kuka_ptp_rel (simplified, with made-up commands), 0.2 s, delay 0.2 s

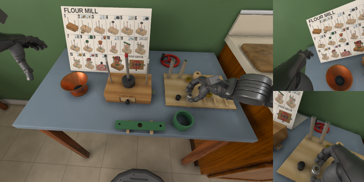R joints 108 67 -118 122 -127 39 -99, 475 -205 839, 0 37 -93, 100 0 0, 35, tips 15 22 124, 24 72 125, 6 72 126, -10 40 66, -21 39 60. L joints 141 84 -117 119 -98 69 -123, 459 357 1003, 7 -25 -97, -97 -26 0, 96, tips 15 36 107, 21 -130 107, 4 -130 108, -13 -130 105, -31 -125 83. Torso joints 212. Base. Head 4 45. Camera 133 6 1291, 61 4 -79, 6 -100 -1

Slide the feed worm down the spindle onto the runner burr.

R: GRIP(24.9)
R: SET_thumb({thumb_x -0.2, thumb_y 4.2, thumb_z 0.0})
R: SET_index({index_x 0.0, index_y -6.8, index_z -1.0})
R: SET_middle({middle_x 0.0, middle_y -5.0, middle_z -1.0})
